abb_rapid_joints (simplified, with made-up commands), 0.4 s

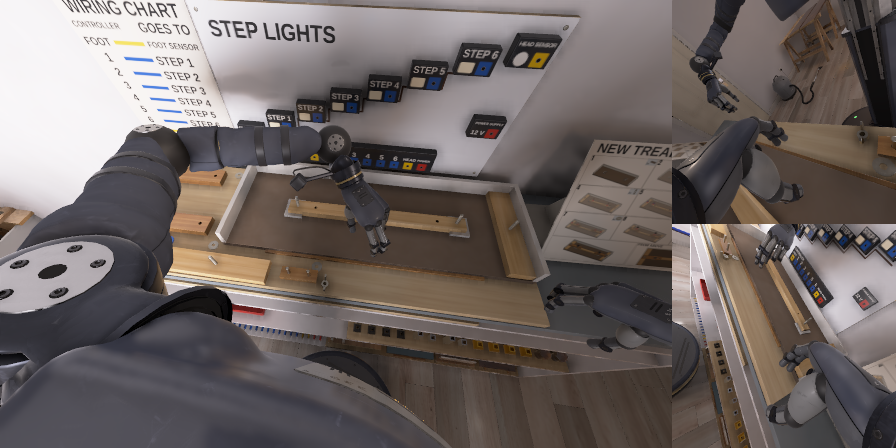R joints 8 90 -24 121 103 -45 -36, 397 -314 993, 0 0 -100, 53 85 0, 60, tips 15 9 124, 24 84 125, 6 84 125, -10 40 66, -21 39 60. L joints 67 48 -81 104 117 -66 -73, 406 102 972, -6 -15 -99, 44 88 -16, 68, tips 15 -5 125, 24 -88 126, 6 -89 126, -10 -40 66, -21 -39 60. Torso joints 770. Base. Head 26 56. Camera 114 31 1469, 50 25 -83, 44 -90 0
T_ROB_R: MoveAbsJ [8.1,89.7,-24.1,121.5,102.5,-44.5,-36.2], v10, fine, tool0;
T_ROB_R: g_MoveTo 60.0;
T_ROB_R: Set_thumb [14.7,9.3,124.2];
T_ROB_R: Set_index [24.0,84.2,125.1];
T_ROB_R: Set_middle [6.5,84.4,124.9];
T_ROB_R: Set_ring [-9.8,40.0,66.0];
T_ROB_R: Set_little [-21.4,38.6,59.5];
T_ROB_L: MoveAbsJ [66.7,48.4,-81.4,104.1,116.5,-65.6,-73.2], v10, fine, tool0;
T_ROB_L: g_MoveTo 68.5;
T_ROB_L: Set_thumb [14.6,-5.0,124.8];
T_ROB_L: Set_index [23.7,-88.3,125.5];
T_ROB_L: Set_middle [6.3,-88.7,125.8];
T_ROB_L: Set_ring [-9.5,-40.1,66.0];
T_ROB_L: Set_little [-21.2,-39.2,59.8];
Set_torso [769.8];
Set_base [0.0,0.0,0.0];
Set_head [26.1,56.0];

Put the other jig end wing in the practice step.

T_ROB_R: MoveAbsJ [8.1,89.7,-24.1,121.5,102.4,-44.5,-36.1], v10, fine, tool0;
T_ROB_R: g_MoveTo 59.9;
T_ROB_R: Set_thumb [14.8,9.2,124.2];
T_ROB_R: Set_index [24.0,84.3,125.1];
T_ROB_R: Set_middle [6.5,84.6,124.9];
T_ROB_R: Set_ring [-9.9,40.0,65.9];
T_ROB_R: Set_little [-21.2,39.1,59.4];
T_ROB_L: MoveAbsJ [67.2,60.6,-83.4,111.2,118.9,-76.3,-87.7], v300, fine, tool0;
T_ROB_L: Set_index [23.7,-88.5,125.5];
T_ROB_L: Set_middle [6.3,-88.9,125.8];
T_ROB_L: Set_little [-21.0,-39.3,59.9];
Set_head [25.9,56.0];
